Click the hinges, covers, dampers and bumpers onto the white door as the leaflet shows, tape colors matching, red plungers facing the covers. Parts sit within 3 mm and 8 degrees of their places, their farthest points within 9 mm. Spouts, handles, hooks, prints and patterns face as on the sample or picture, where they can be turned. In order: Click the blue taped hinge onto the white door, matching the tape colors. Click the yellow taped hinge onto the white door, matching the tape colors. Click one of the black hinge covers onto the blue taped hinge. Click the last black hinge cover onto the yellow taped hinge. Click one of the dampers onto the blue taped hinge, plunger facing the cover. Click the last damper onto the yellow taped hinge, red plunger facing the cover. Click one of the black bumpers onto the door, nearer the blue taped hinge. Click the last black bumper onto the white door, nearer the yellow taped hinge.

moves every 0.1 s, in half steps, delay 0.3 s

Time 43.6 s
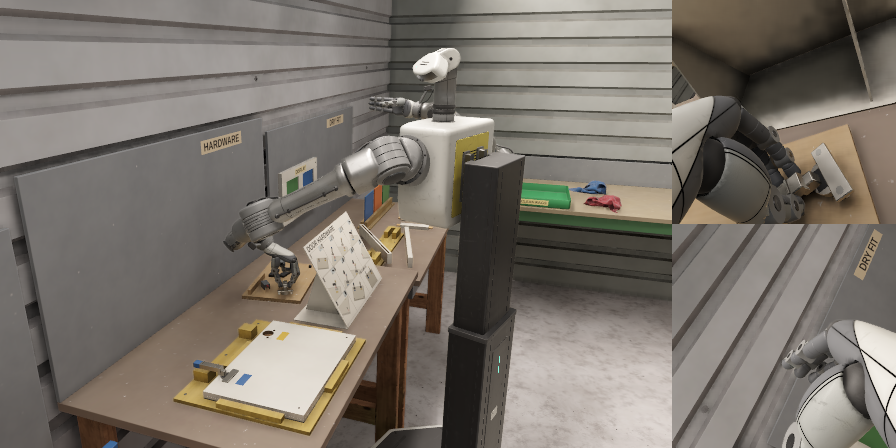C518 R540547785403489477477504597104t509490633i525612635m507613635r489613631e662605758 L455692677501600493401500489013t516465634i526436636m506436635r489457571e449612605

Lt503470487i497516494m499515493r500500497
Lt503470487r500500497
Lt503470487r500500497
L500496496t503472488i497515494m499514494r500499497
L500480496t503473489i497514495m499513494r500499497
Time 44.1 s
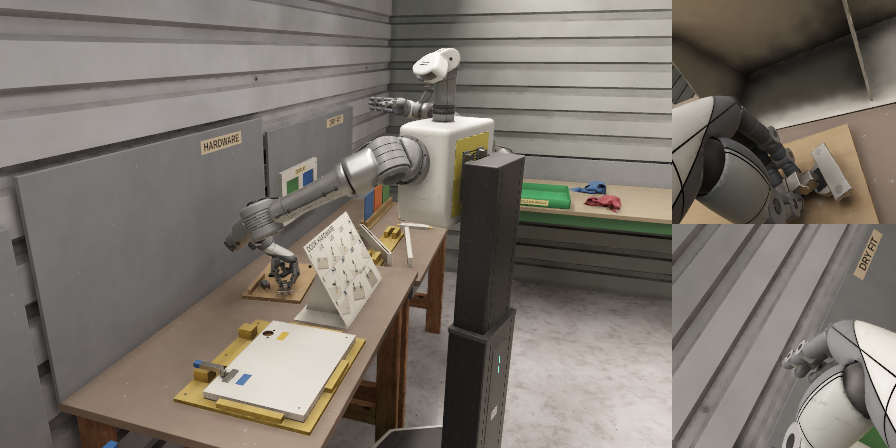C518 R540547785403489477477504597104t509490633i525612635m507613635r489613631e662605758 L455692677501600493401500489010t516463633i526437635m507437635r489457566e449612605

L500462496502500502500t503475490i497513495r500499497
L499454490509494509500t502476490m498512494r500499498
L500456480516488514500t502477491i497512495
L501454462522482517500t502477492m499511495r500498499
L498452449522478515500t502477491
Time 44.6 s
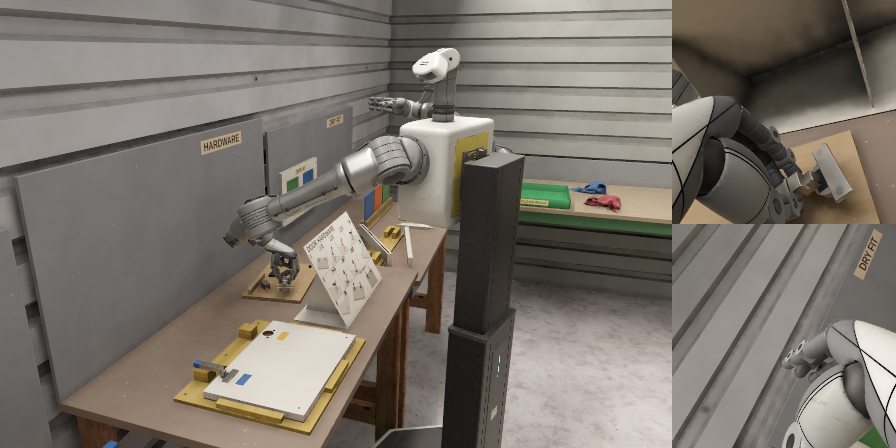C518 R540547785403489477477504597104t509490633i525612635m507613635r489613631e662605758 L455686676498600496401498487010t516463634i526437635m507436635r489455561e446608601

L496456435522474515500t503477491m499511495
L493462425521472513500t503476491i498512496
L492468416519472510500t503476491m499512495
L491472410515470508500t503475490i498513495
L489478404511466507500t503476490
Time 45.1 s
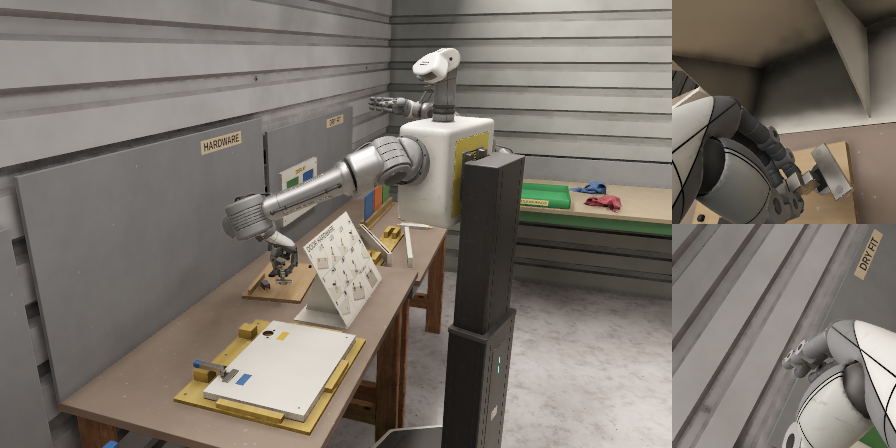C518 R540547785403489477477504597104t509490633i525612635m507613635r489613631e662605758 L454675664482598512407488466011t516463634i526437635m506436635r489453560e445599572

L488484400509464505500t503476491
L486490398506466501500t503476491
L486494396502466498500t503477491
L486498396500464496500t503477491
L486502398501464494500t503477492i497512496m499511495
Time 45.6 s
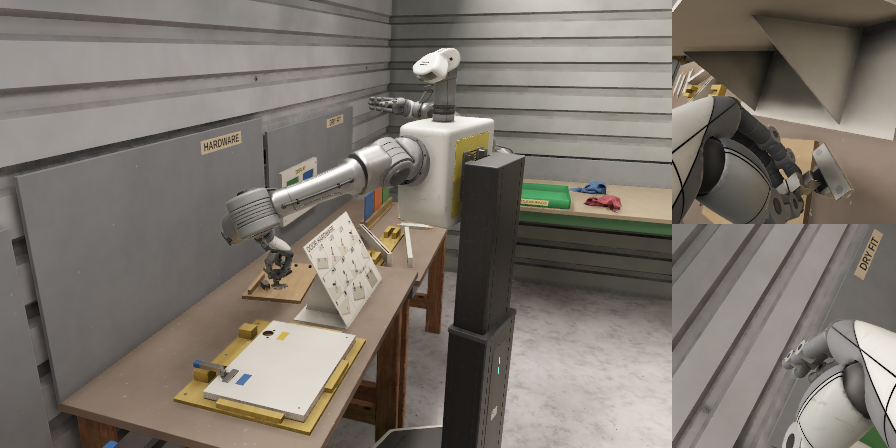C518 R540547785403489477477504597104t509490633i525612635m507613635r489613631e662605758 L450670639472595515422487439010t516463634i526437635m507436635r489453560e455587541

L486508400501464492500t503477492
L484514401503464490500t503477492
L485522406503466488500t503478492
L486530412506468487500t502479492i498512496m499510495
L490536430508474487500t502479492i498511496
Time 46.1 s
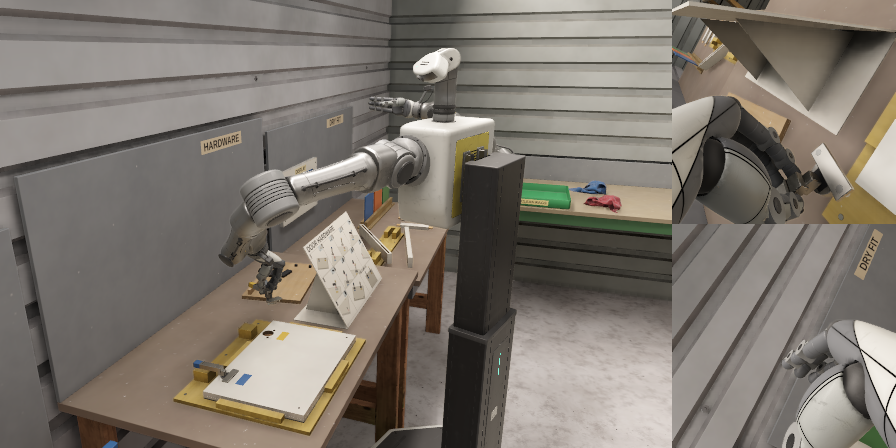C518 R540547785403489477477504597104t509490633i525612635m507613635r489613631e662605758 L446671613475597508445492417011t516463634i525436636m507436635r489453560e468573524

L494540451507480489500t502480492
L497538473505488493500t502480493
L499532490502494496500t502479492
L500518500t502478491i499512495
Lt502477491
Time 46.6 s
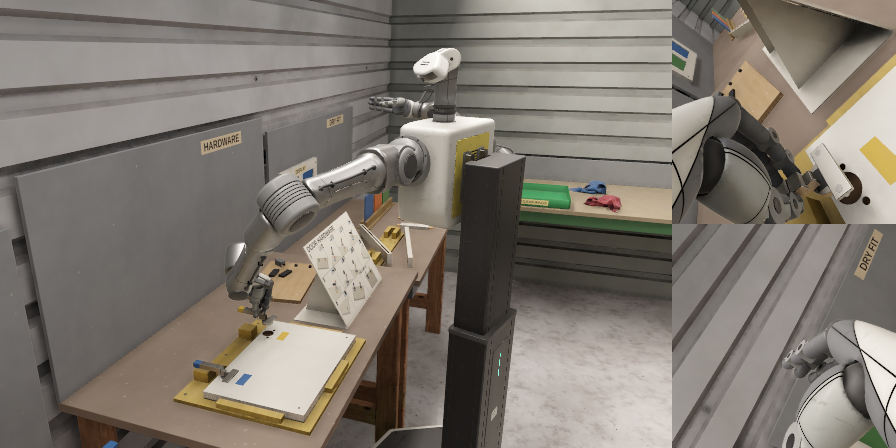C518 R540547785403489477477504597104t509490633i525612635m507613635r489613631e662605758 L444680597484598509464502407011t516463634i525436636m506437635r489453560e476577516

Lt502477491m500510495
L504498498t502475490i497513495m500511494
Lt503475490m500512494
L502504500t503475490
L502508502498500500500t503474490
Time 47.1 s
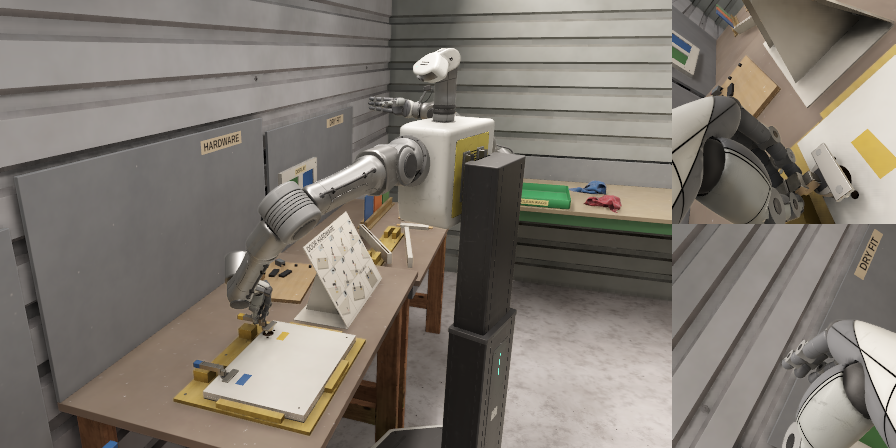C518 R540547785403489477477504597104t509490633i525612635m507613635r489613631e662605758 L443683597485598509465503407010t516463634i526437635m506437635r489453560e477580516

L502510502t503474490
L502508500t502474490
L502508498t502475490
L502510498t502475490m499511495
L504510498t502475490
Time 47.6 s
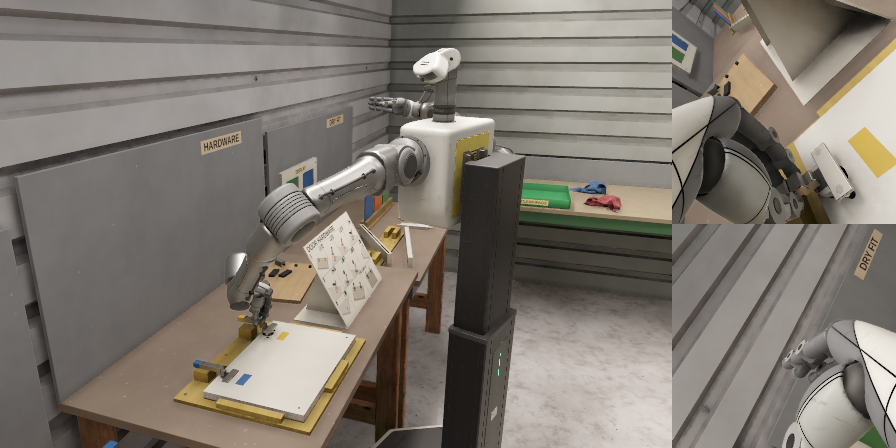C518 R540547785403489477477504597104t509490633i525612635m507613635r489613631e662605758 L443685598485599508465502407010t516463634i525437635m507437635r489453560e476581517

L502508500t502475490
L502506498t502475490
L502506498t502476490
L502506498t502476490
Lt502476490
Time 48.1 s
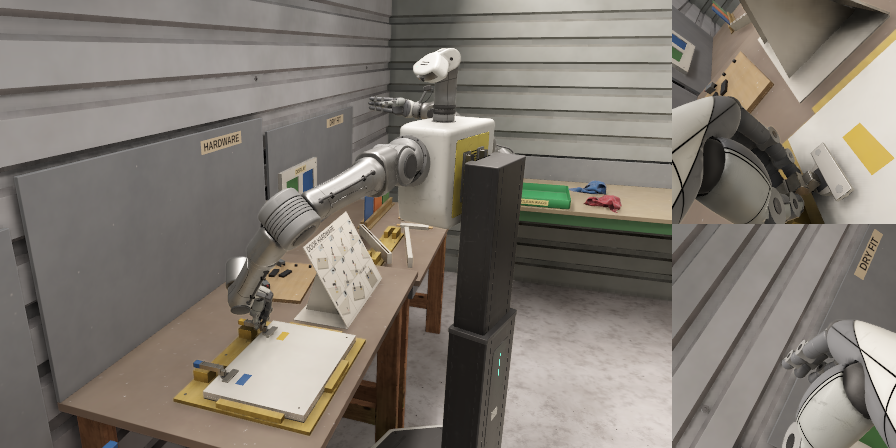C518 R540547785403489477477504597104t509490633i525612635m507613635r489613631e662605758 L444688597485599508465502407010t516463634i525437635m507437635r489453560e476584517

Lt502475490
Lt502475490m499512495
Lt502474490
Lt502475490
Lt502475490
L502500500t502475490
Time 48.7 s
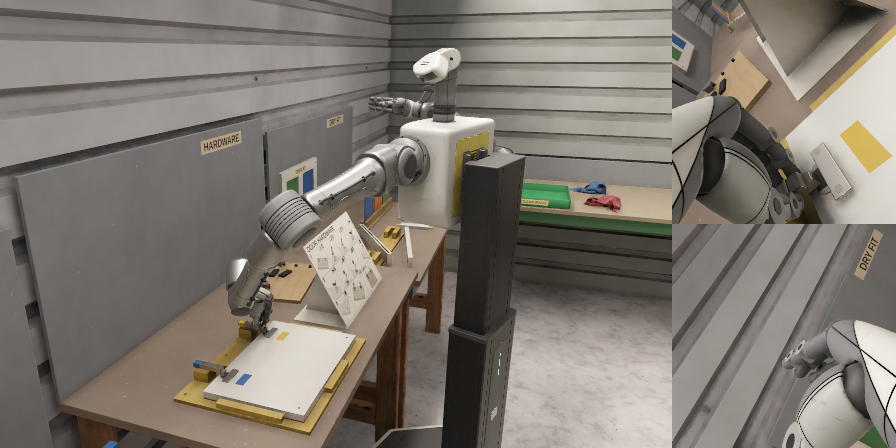C518 R540547785403489477477504597104t509490633i525612635m507613635r489613631e662605758 L444689597485599508465502407010t516463634i525437635m506437635r489453560e476584517

Lt502475490
Lt502475490
Lt502475490
Lt502476490
Lt501476491m500511495
L504502498t501476491
L504506498502500502500t501476490
L504510498502500504500t501476491
L504512498502500504500t501475491
L502516498t501474490m500511495
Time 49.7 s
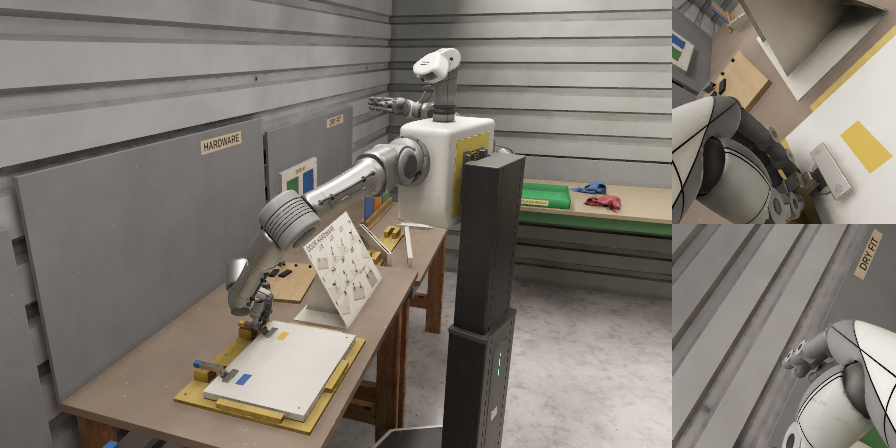C518 R540547785403489477477504597104t509490633i525612635m507613635r489613631e662605758 L444689598485599508465502407010t516463634i525437635m506437635r489453560e476585517

L502518498500500502500t502473490
L502522498t503473489i498513495m500512494
L502524496t503473489
L502528496t503472489i498513495
L502530496t503470488i498514495m498512495
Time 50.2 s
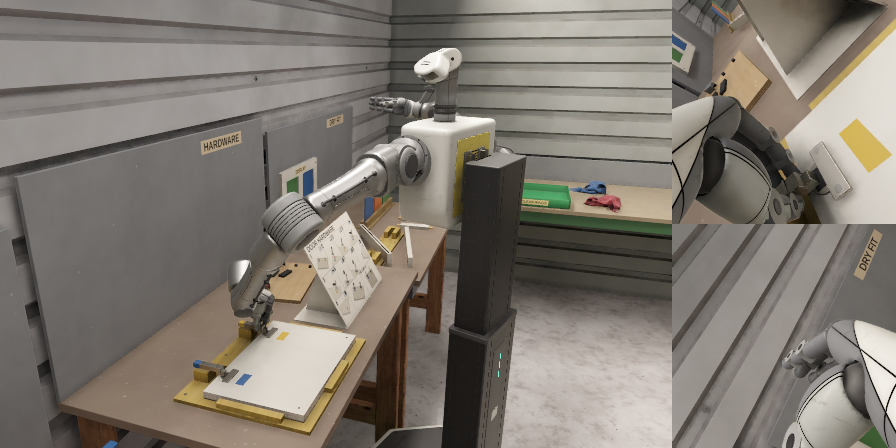C518 R540547785403489477477504597104t509490633i525612635m507613635r489613631e661605758 L444689598482598509464502407010t516464634i525438635m507438634r489453560e477586517

L501530494t504468487i498514495m498513495
Lt504468486m499513494
L500530496t504468486
Lt504468486
Lt504468486
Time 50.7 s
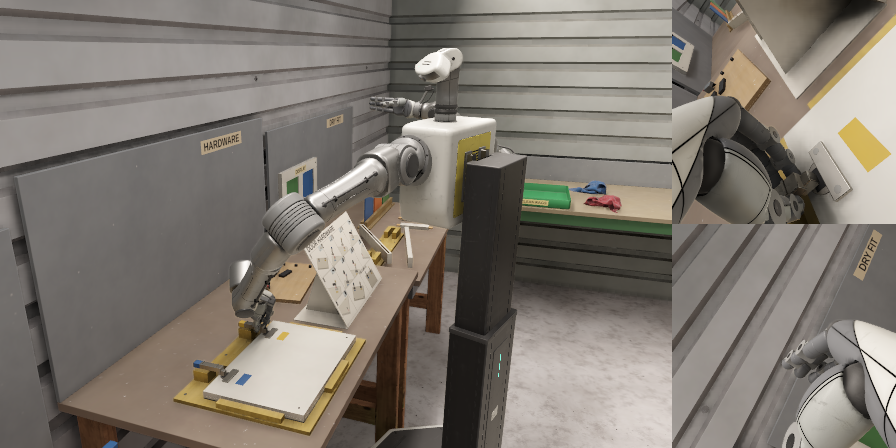C518 R541547785403489477477504597104t509490633i525612635m507613635r489613631e661605758 L444690598481598509464501407010t516464633i526439634m506439633r489453560e477586517

L501520494500500496500t504468487
L501512494499500494500t504468487
L500506496499500494500t504468487
L500498496498500496500t504468487
L502496496t503469487m499513494
L502496498t503471488
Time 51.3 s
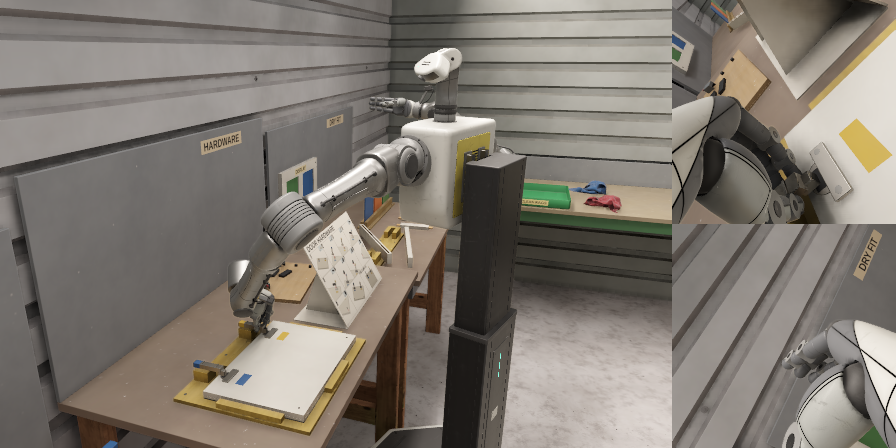C518 R540547785403489477477504597104t509490633i525612635m507613635r489613631e661605758 L444689598484598508465502406010t516464633i526438635m507438634r489453560e476585518

L502496498t503472489i497514494m499513494
Lt503474490m499512494
Lt503474490i497513495
Lt503475490
Lt502479492i498511496m499510495
L502498498t501491497i499505498m500504498
L502500498t500501500i501500500m501500500
Lm500499500
Li500499500
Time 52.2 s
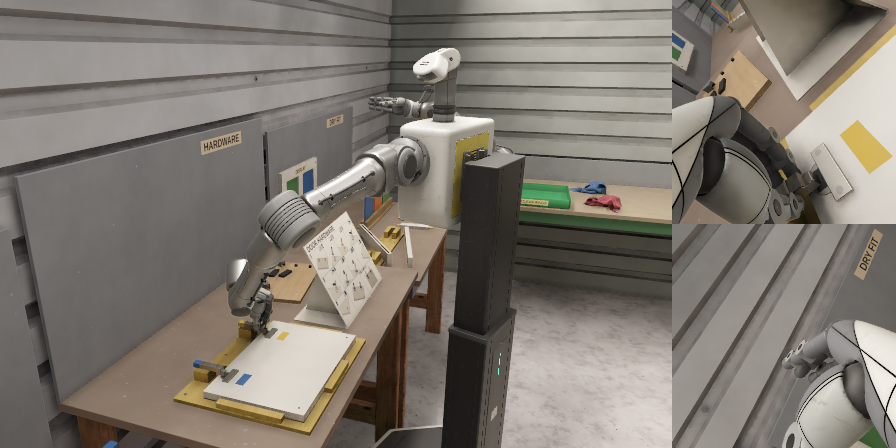C518 R540547785403489477477504597104t509490633i525612635m507613635r489613631e662605758 L444689598485599508465502406011t516464633i526437635m506437635r489453560e476585517

Lt500500499m500499500
Lt500502500i499498500m500498500
Lt499506500i500493500m500493500r500501502
L502498498t499508501i500489500m500490500r500502505
L502482500t498510501i500488500m500489501r500501506
L501464506500500502500t498510500i500489500m500489500r500501506
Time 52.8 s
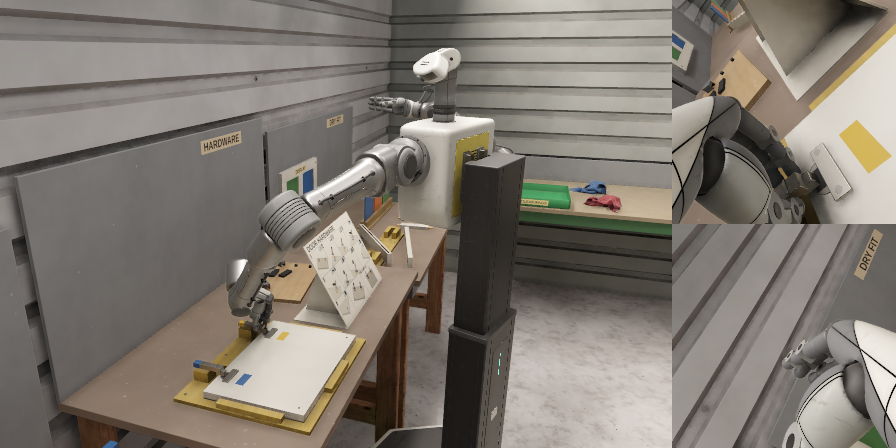C518 R540547785403489477477504597104t509490633i525612635m507613635r489613631e662605758 L444689597485599508465502406020t516468633i526433635m507433635r489454561e476585517

L502452531499498506500t498510500i500490500m500489500r500501505
L503450561499496510500t498510500i500490500m500489500r500501504
L502454587501496512500t498511500i500490500m500490500
L500464599505498511500i500492500m500492500
L502474605507498509500
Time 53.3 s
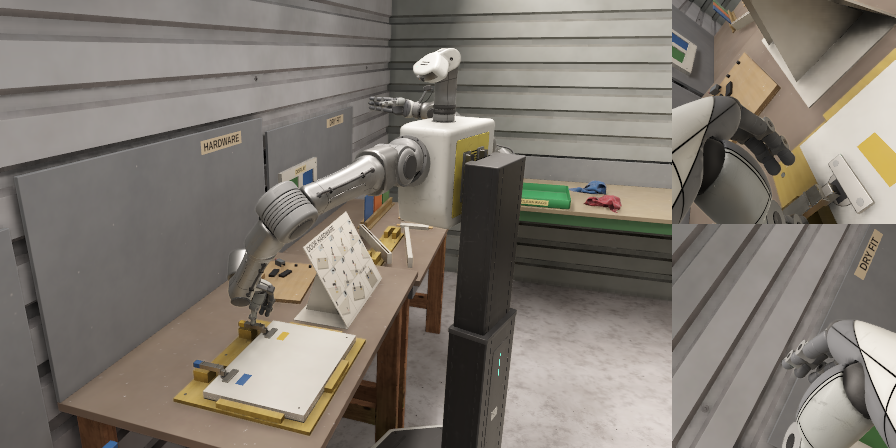C518 R540547785403489477477504597104t509490633i525612635m507613635r489613631e662605758 L444681604481598507466500406054t513484634i526414635m507414635r489456570e473578519

L502480605509498507500
L501482605510498503500
L501486605510498501500
L501490607510498501500
L501492607510498499500
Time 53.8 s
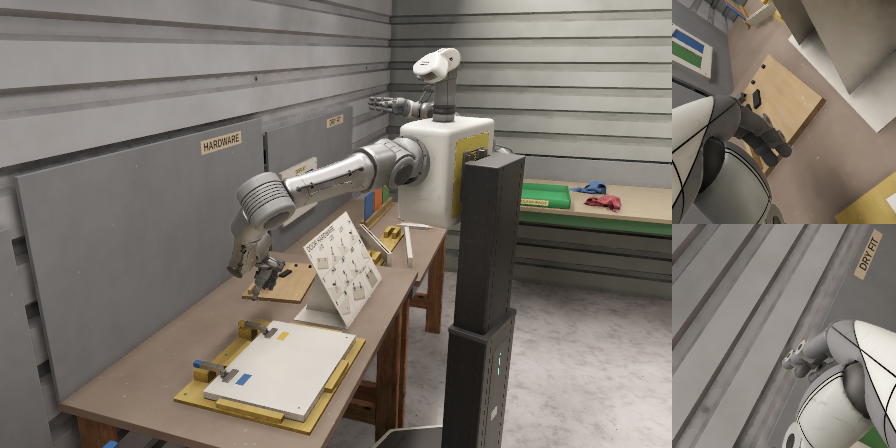C518 R540547785403489477477504597104t509490633i525612635m507613635r489613631e662605758 L443674631473596511468502405069t512492634i526406635m507406635r489456571e460578533

L499494607508498497500
L501496607507498495500
L499498607505498493500
L500500605503498492500e471532589
L499502607501498492500e477536594
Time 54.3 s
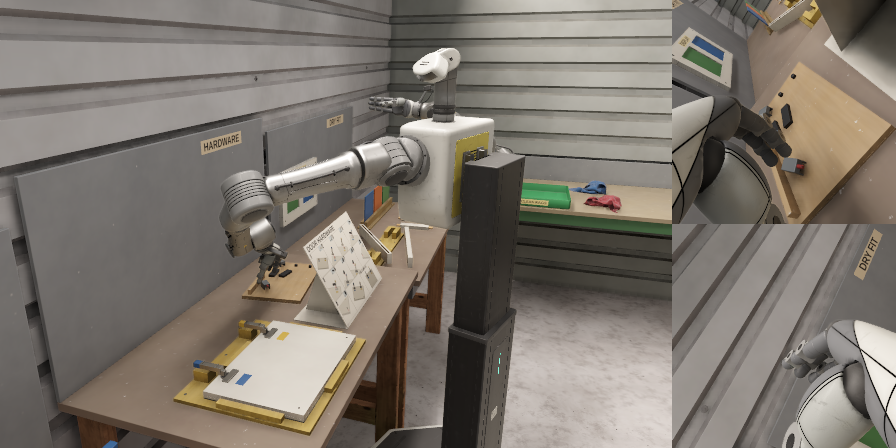C518 R540547785403489477477504597104t509490633i525612635m507613635r489613631e662605758 L443673659474595518470510405069t512492634i526406635m507406635r489456571e447581555

L499504607497498490500e480532598
L499508607495498487500
L497512606492498487500
L497516606490498485500
L496522602486496484500
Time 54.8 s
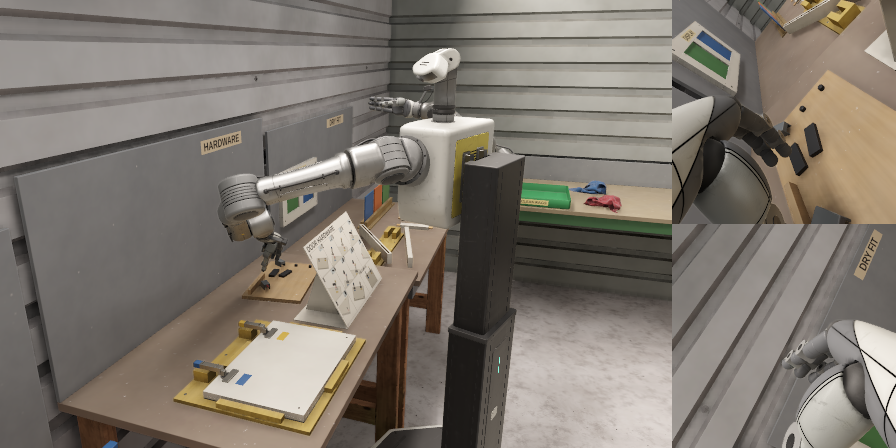C518 R540547785403489477477504597104t509490633i525612635m507613635r489613631e662605758 L442675687483597517473511405069t512492634i526406635m507406635r489456571e441589579

L496532586484496484500
L496536568484498486500
L499536538489498489500
L500532514495498495500
L500522498
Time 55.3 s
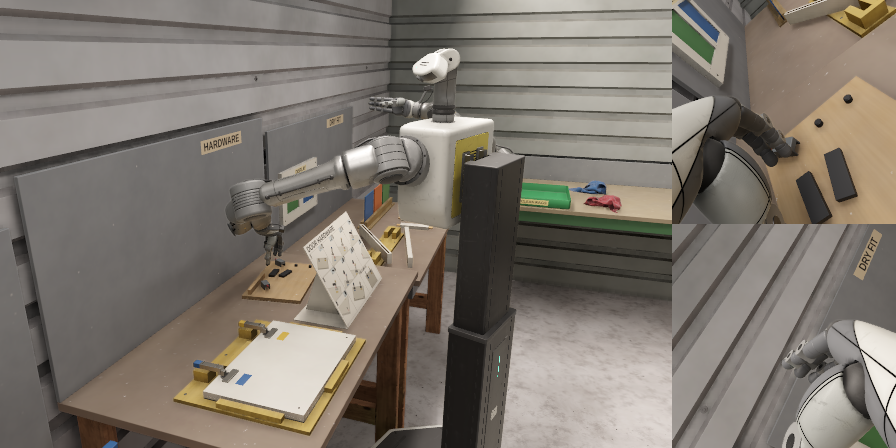C518 R540547786403489477477505597104t509490633i525612635m507613635r489613631e662605758 L442682711498600503476502403069t512492634i526406635m507406635r489456571e443600608

L501508494
hold
L500498496500500500500
hold
L500500498
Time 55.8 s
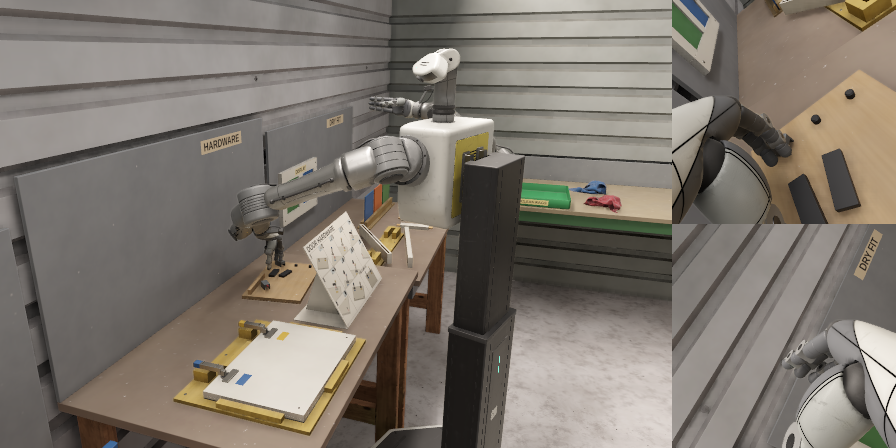C518 R540547785403489477477504597104t509490633i525612635m507613635r489613631e662605758 L442687714500600500476500403069t512492634i526406635m507406635r489456571e446603612

L498510496
L498522496
L500530496
L500532498
L500528498
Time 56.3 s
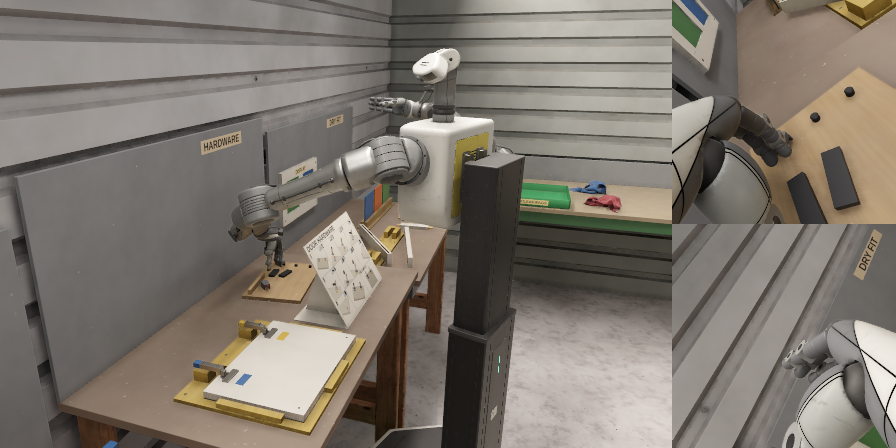C518 R540547785403489477477504597104t509490633i525612635m507613635r489613631e662605758 L442689713500600500476500403069t512492634i526406635m507406635r489456571e446605612

L500520498
L502508498
hold
hold
hold
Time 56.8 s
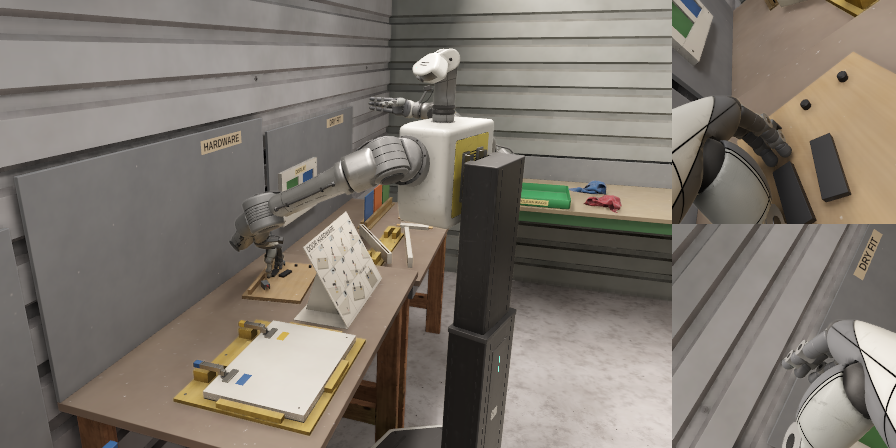C518 R540547785403489477477504597104t509490633i525612635m507613635r489613631e662605758 L442695714500600500476500403069t512492634i526406635m507407635r489456571e449610614

Lt501496500i500503500m500503501
Lt501494500i500506500m500506501
Li500509500m500505500
Lt501496500i500505500m500505500
Lt501496500i500505500m500505500
Lt500501500i500499500m500505500
Lm500505500
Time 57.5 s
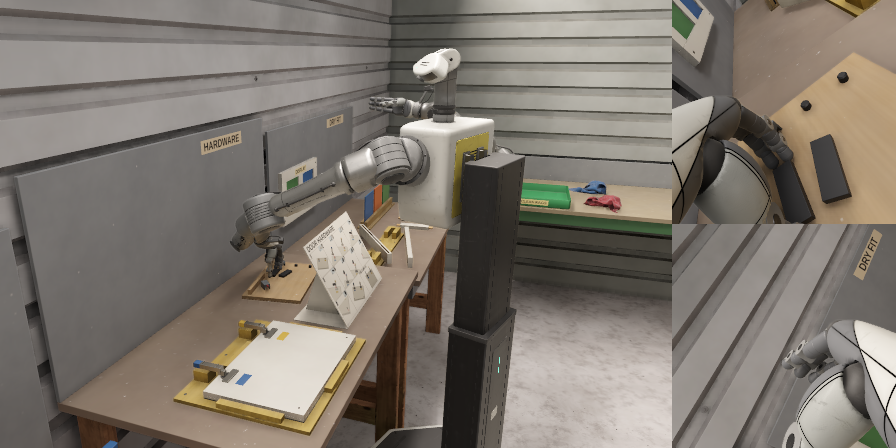C518 R540547785403489477477504597104t509490633i525612635m507613635r489613631e662605758 L442695714500600500476500403059t512487634i526413636m507411635r489456571e449610614

Lt500496500i500503500m500501500
Lt501490499i499505499m500502499r500500497
Lt501489499
Lt501490500i499505500m500503500r500500497
Lt500491500m500504500r500500497
Lt500491499r500500497
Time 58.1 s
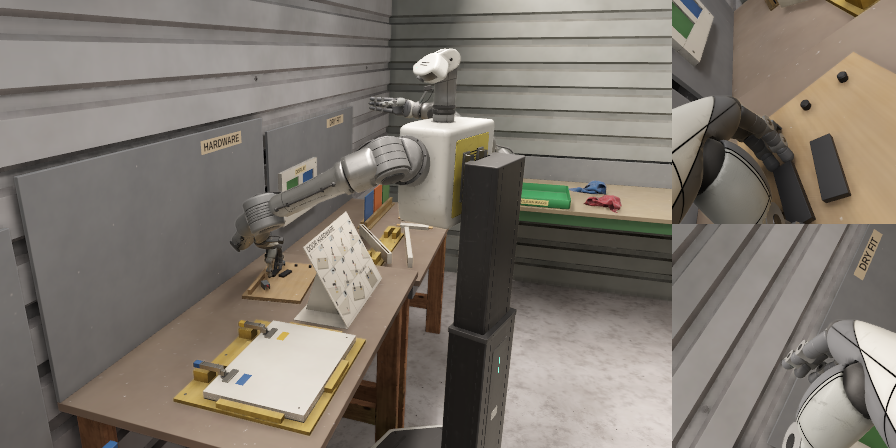C518 R540547785403489477477504597104t509490633i525612635m507613635r489613631e662605758 L442695714500600500476500403056t513486634i525414635m507413635r489456569e449610614

Lt500491499r500500497
Lt500491499r500499497
Lt500490499r500499497
Lt500491499r500499497
L501494494t500491499
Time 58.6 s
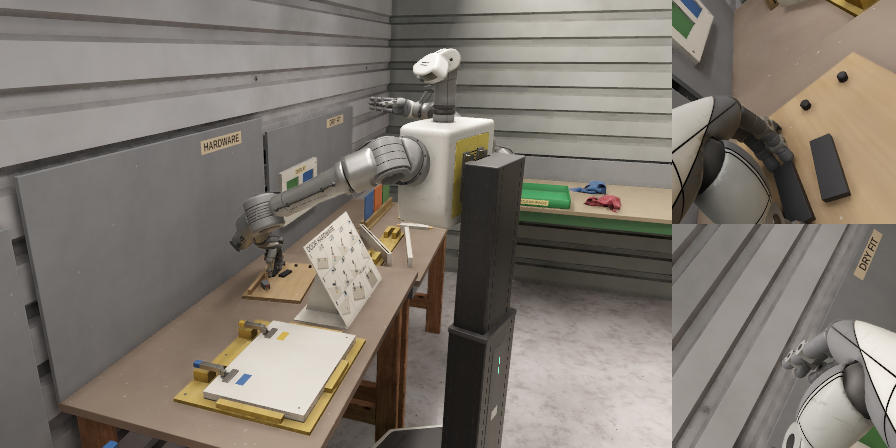C518 R540547785403489477477504597104t509490633i525612635m507613635r489613631e662605758 L442695714500600500476500403056t513486634i525414636m507414635r489456564e449610614

L501476494t500491499r500499498
L500454484504500502500t500491499i500505499
L501438458511500509500t500491499
L499438427514502514500t500491499
L499446405514502514500t500491500
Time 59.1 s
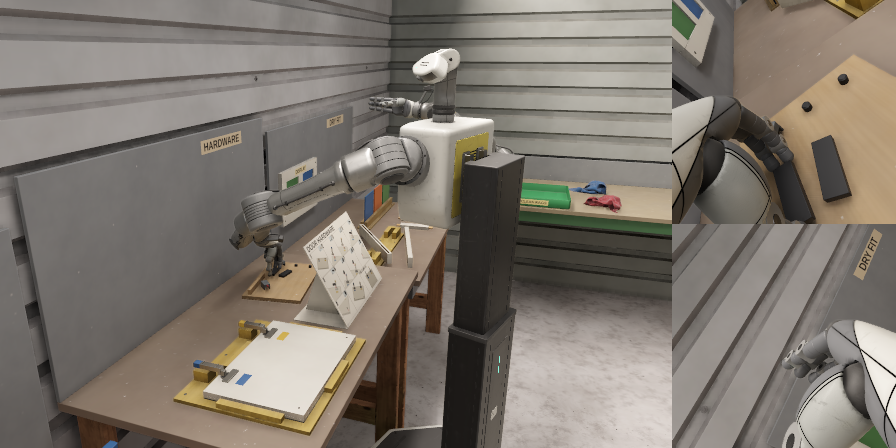C518 R540547786403489477477505597104t509490633i525612635m507613635r489613631e662605758 L442691713500600501476501403056t513486634i525414636m507414635r489454560e447606611

L499458393513502512500t500491500
L497468389509502511500t500491499
L497476387507502511500t500490499
L499478389505502511500t500491499
L499482387503502510500t500491499
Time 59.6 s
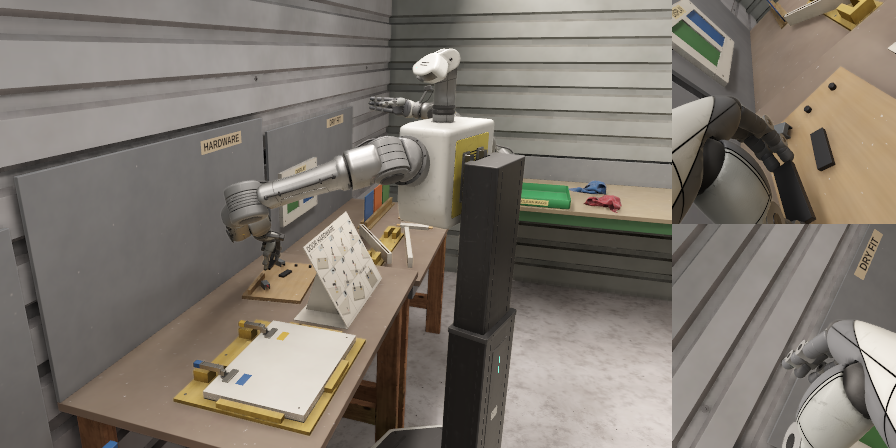C518 R540547785403489477477504597104t509490633i525612635m507613635r489613631e662605758 L441678690487598513475509404056t513486634i526414635m507414635r489454560e441593584

L497484387501502508500t500491499
L497488387501502508500t500491499
L497490387499500508500t500491499
L497492387497500510500t500491499
L497492389495500507500t500491499
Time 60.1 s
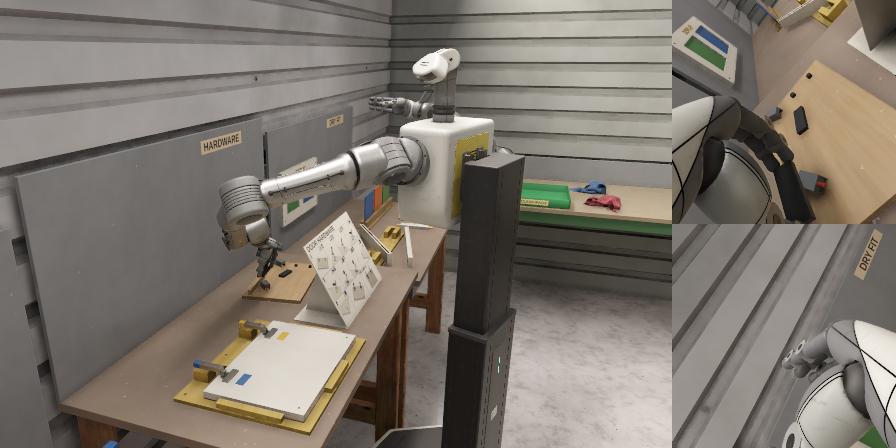C518 R540547785403489477477504597104t509490633i525612635m507613635r489613631e662605758 L439674662478596516472510404056t513486634i526414635m507414635r489454560e447585556

L497494389493500505500t500491499
L497496389493500505500t500491499
L497496389491500505500t500491499
L497498391492502503500t500491499
L495498391490500501500t500491499
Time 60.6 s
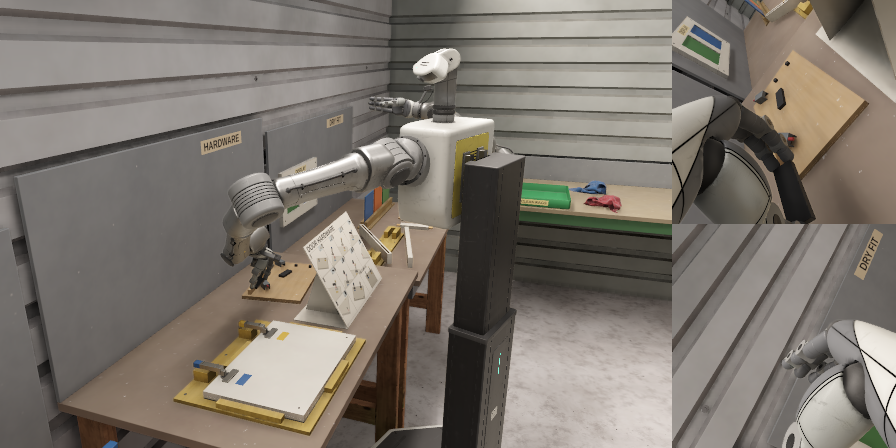C518 R540547785403489477477504597104t509490633i525612635m507613635r489613631e662605758 L438672633472595512472504404056t513486634i526414635m507414635r489454560e459578534

L495500389490500499500t500491499
L495500389490500499500t500491499i500505500
L495502389490500497500t499491499
L497504391489500495500t499491500
L495506391489500493500t499491499
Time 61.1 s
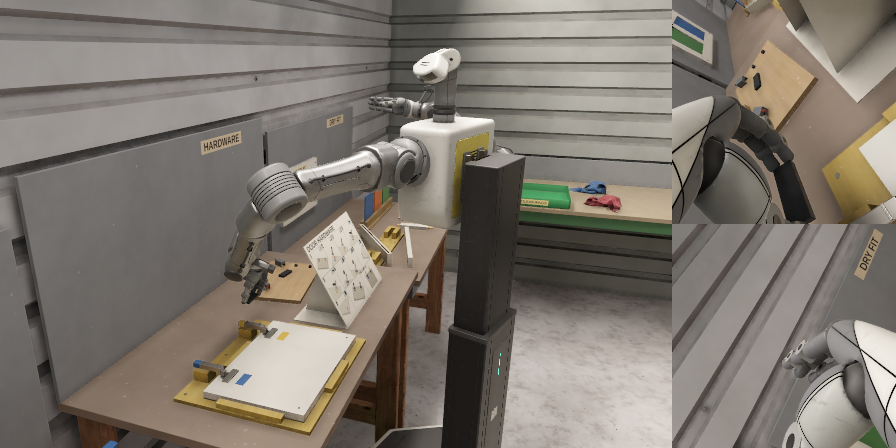C518 R540547785403489477477504597104t509490633i525612635m507613635r489613631e662605758 L437671605472596504471496404056t513486634i526414635m507414635r489454560e472569519

L495506391491500491500t499491499
L495506389493500489500t500491499
L495508389495502487500t499491499
L495512389495502487500t500491499
L495516391498500486500t500491499e514518488
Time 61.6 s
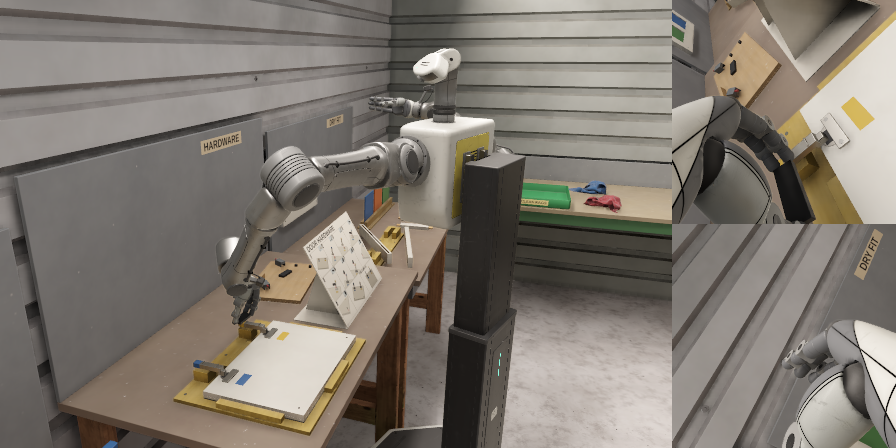C518 R540547785403489477477504597104t509490633i525612635m507613635r489613631e661605758 L435673576479598497470491405056t513486634i526414635m507414635r489454560e479560514

L495520391500500484500t500491499
L494528397502502482500t500491499
L494536417504502484500t500491499
L497542445504500486500t500491499
L501544474501500492500t500491499
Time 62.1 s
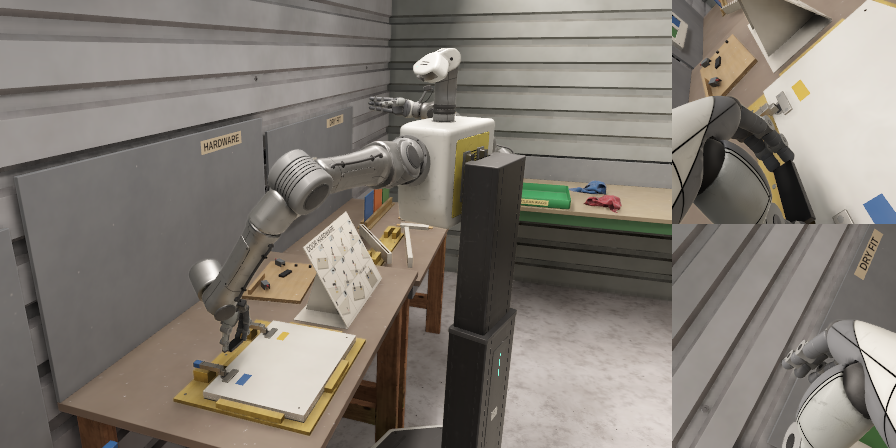C518 R540547785403489477477504597104t509490633i525612635m507613635r489613631e662605758 L434678548492600498468496405056t513486634i526414635m507414635r489454560e483565511

L501534494t500491499
L502518502t500491499
Lt500491499
L504498500t500491499
Lt500491499
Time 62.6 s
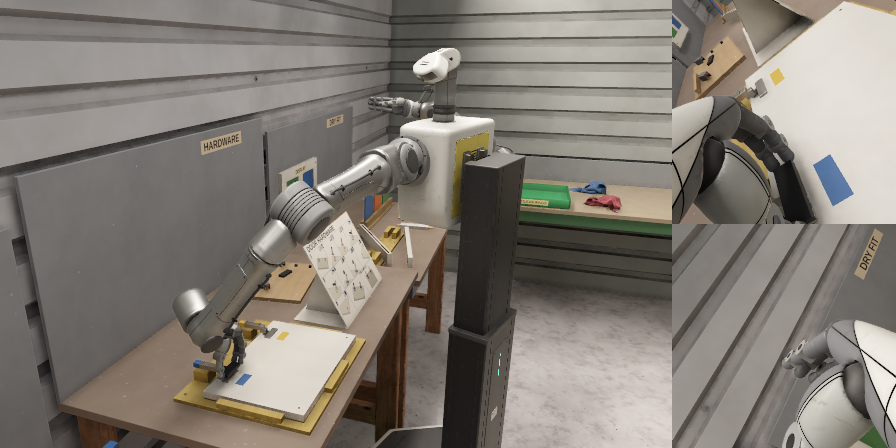C518 R540547785403489477477504597104t509490633i525612635m507613635r489613631e662605758 L433687541499600500467500406056t513486634i526414635m507414635r489454560e483579511

Lt500491499
Lt500491499
L502502500t500491500
L502504498502498504500t500491500
L504508498t500491499
L504508498t500491499
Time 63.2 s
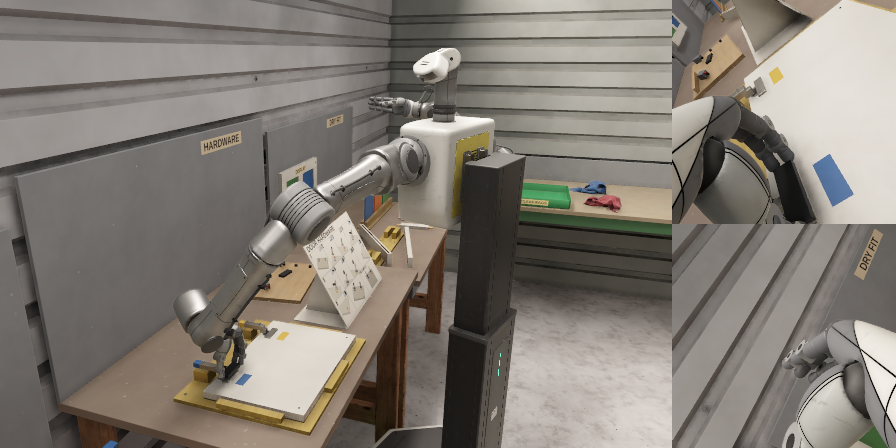C518 R540547785403489477477504597104t509490633i525612635m507613635r489613631e662605758 L434687541499600500467499406056t513486634i526414635m507414635r489454560e483579511

L502510502t500491499
L502510502t500491499
L502506500t500491499
Lt500491499
Lt500491499
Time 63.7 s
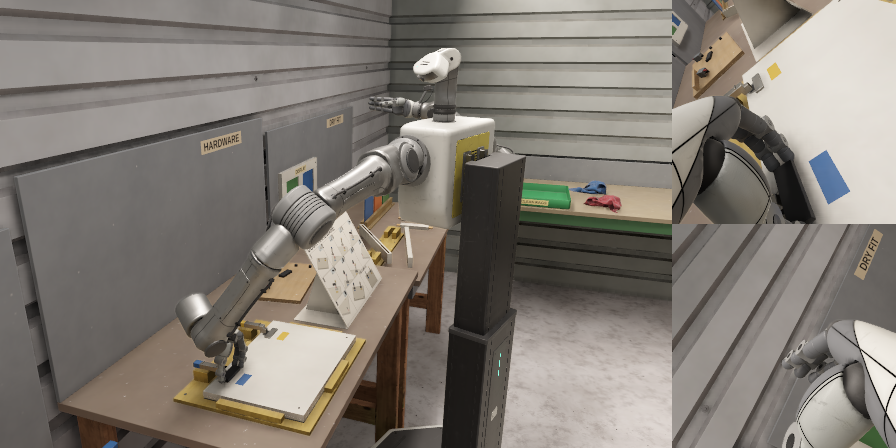C518 R540547785403489477477504597104t509490633i525612635m507613635r489613631e662605758 L434690541497600501468500405056t513486634i526414635m507414635r489454560e484581511

Lt500491499
Lt500492500i499504500
Lt500497500i500502500m500501500
Lt500501500i501500500m500499500
Li500499500
Lt500501500m500499500
Lt500501500i500499500m500499500
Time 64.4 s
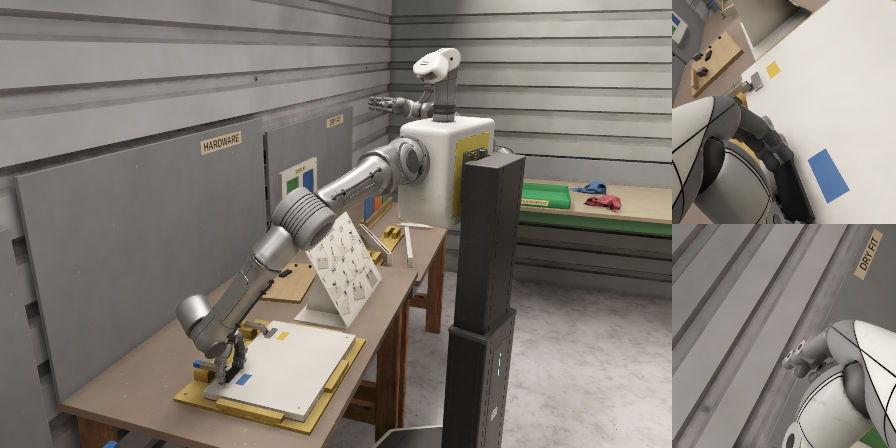C518 R540547785403489477477504597104t509490633i525612635m507613635r489613631e662605758 L434690541497600501468500405057t512487634i526413636m507413635r489454560e484581511

Lt500502500i500498500m500498500
Lt499505500i500494500m500495500r500501502
Lm500495500r500501506
Lr500502508
Lr500502507
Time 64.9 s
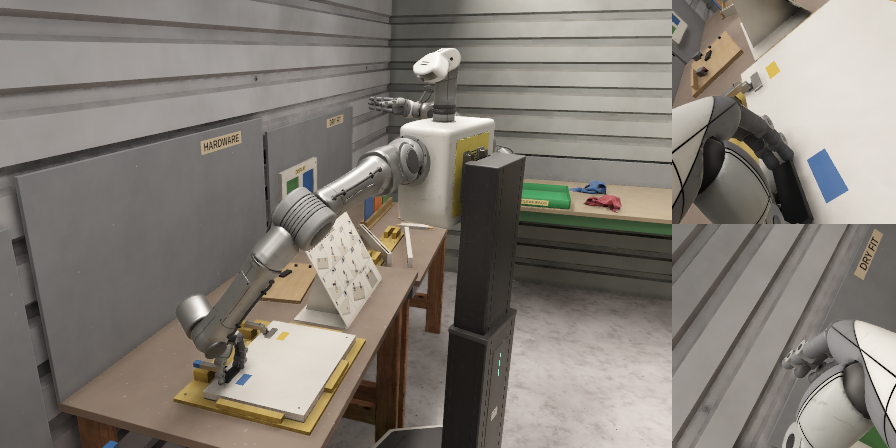C518 R540547785403489477477504597104t509490633i525612635m507613635r489613631e662605758 L434690541497600500468500405064t512490634i526410636m507409635r489454560e484581511

Lr500501505
hold
hold
L502496500r500500501
L502490500
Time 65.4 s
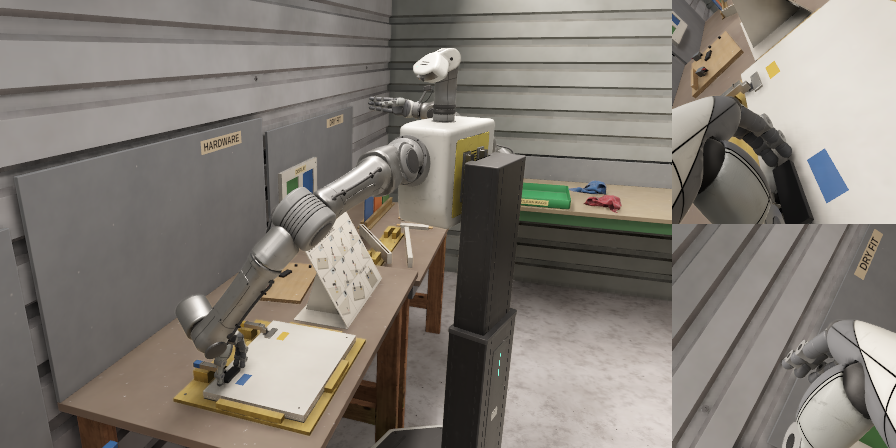C518 R540547785403489477477504597104t509490633i525612635m507613635r489613631e662605758 L434690541497600500468500405070t512493634i526407636m507406635r489457571e484581511

L502482500
L505480505
L508484513
L515488530
L521492545
L523498547
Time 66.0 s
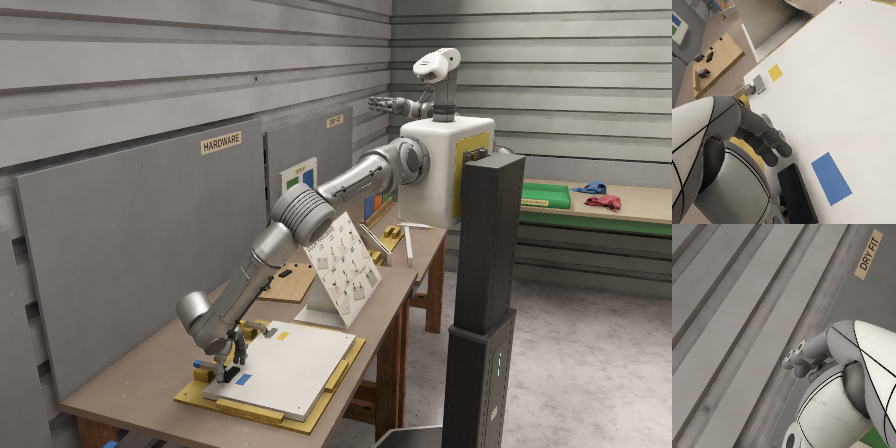C518 R540547785403489477477504597104t509490633i525612635m507613635r489613631e662605758 L434687541497600500468499405070t512493634i526407636m507406635r489457571e484577511

L520502539502500500500
L513506524
L507508509
L502510500
L500510498
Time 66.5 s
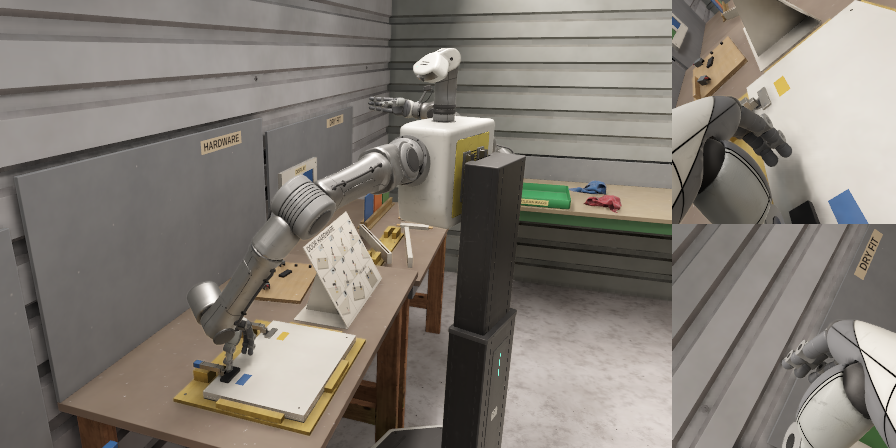C518 R540547785403489477477504597104t509490633i525612635m507613635r489613631e662605758 L438687552497600501468500405070t512493634i526407636m507406635r489457571e484575511

L502510500
L502512500t500499500
L500516498
L500518496
L500518496t500498501
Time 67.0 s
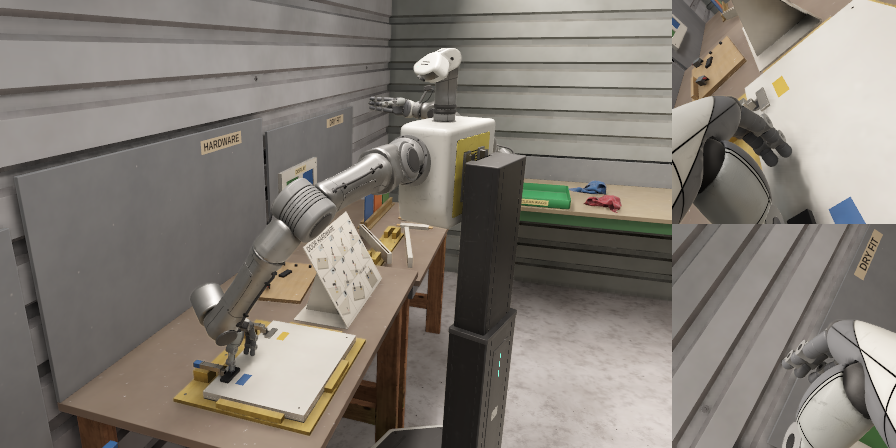C518 R540547785403489477477504597104t509490633i525612635m507613635r489613631e661605758 L439688552496600500468499405071t511493634i526407636m507406635r489457571e484577511

Lt500498501
hold
Lt500497501
hold
L500510496t501496501
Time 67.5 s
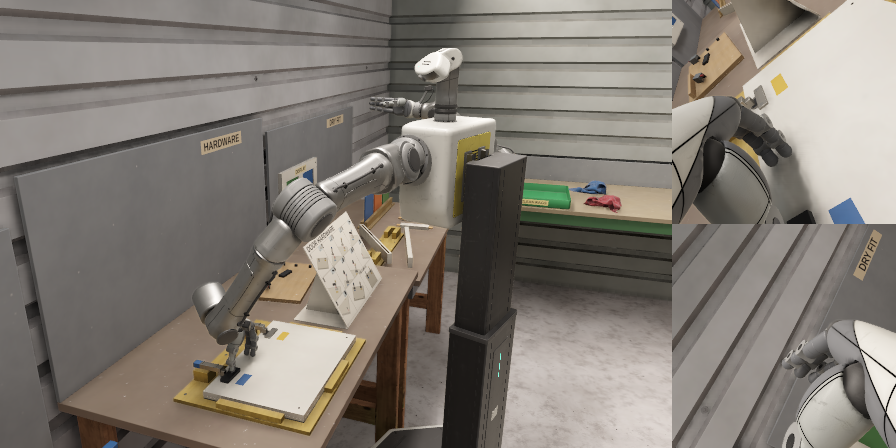C518 R541547785403489477477504597104t509490633i525612635m507613635r489613631e661605758 L439689552496600498469497405071t511494634i526407636m507406635r489457571e484577511

L500500496
L500494496
L500488496
L502472502502500500500
L505456509500500504500t500501500
L509452539497502510500t500502499
